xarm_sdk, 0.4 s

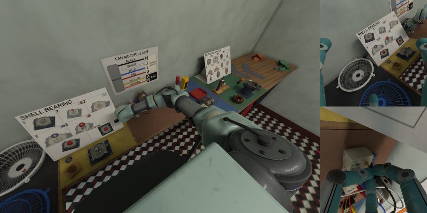R 656 -127 60, 67 -24 -70, 67 -20 71, 2, tips 0 -7 141, 10 0 144, -10 -1 144. L 283 511 375, 80 -54 -25, -50 -84 21, 142, tips 0 82 147, 71 -41 147, -71 -41 147. Base. Head -33 48. Camera 91 -40 677, 57 -37 -74, -54 -84 0
right.set_servo_cartesian([656.0, -127.3, 60.1, 134.7, 1.4, 71.9])
right.set_gripper_position(12)
right.move_thumb(0.0, -7.5, 141.1)
right.move_index(9.6, 0.3, 143.8)
right.move_middle(-9.8, -0.5, 144.1)
left.set_servo_cartesian([282.8, 510.5, 375.1, 140.8, -71.0, 6.7])
left.set_gripper_position(850)
left.move_thumb(0.0, 82.0, 146.6)
left.move_index(71.1, -41.1, 146.5)
left.move_middle(-71.1, -41.1, 146.5)
base.move(0.0, 0.0, 0.0)
head.move(-32.8, 47.5)

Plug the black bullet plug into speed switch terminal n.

right.set_servo_cartesian([655.3, -127.8, 58.1, 134.7, 1.4, 71.9])
right.set_gripper_position(39)
right.move_thumb(0.0, 1.2, 136.0)
right.move_index(-13.7, -7.7, 128.0)
right.move_middle(13.6, -8.1, 128.5)
left.set_servo_cartesian([282.7, 510.5, 375.1, 140.9, -71.0, 6.6])
base.move(0.0, 0.1, 0.0)
head.move(-32.7, 47.5)
